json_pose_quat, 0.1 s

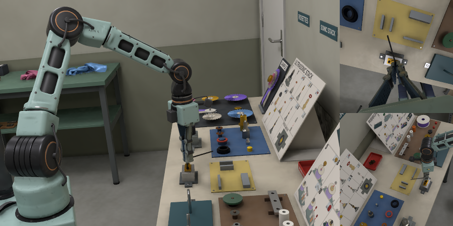R 473 159 83, 0 0 -100, 18 -98 0, 3. Base. Camera 131 -1048 646, 23 92 -31, 96 -27 -10
{"arm": {"position": [0.473, 0.159, 0.083], "rotation": [0.001, -0.996, -0.092, -0.002], "gripper": 0.003}, "base": [0.000, 0.000, 0.000]}

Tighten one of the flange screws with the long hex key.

{"arm": {"position": [0.472, 0.160, 0.085], "rotation": [0.001, -0.957, -0.289, -0.002], "gripper": 0.000}}
